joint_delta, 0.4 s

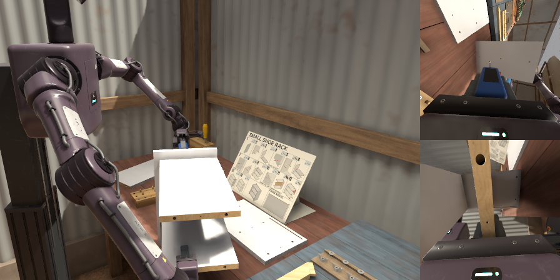R joints 39 51 -92 34 -4 108 122, 402 -366 171, -1 100 0, 1 0 -100, 16. L joints 78 68 -122 92 -9 52 -52, 435 202 226, 3 -91 -41, -6 -41 91, 42. Torso joints 842. Base. Camera 371 -1055 711, 13 94 -31, 99 -14 1

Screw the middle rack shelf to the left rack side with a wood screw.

R504500490508508496498484 L194387691299748682633490 B500500500
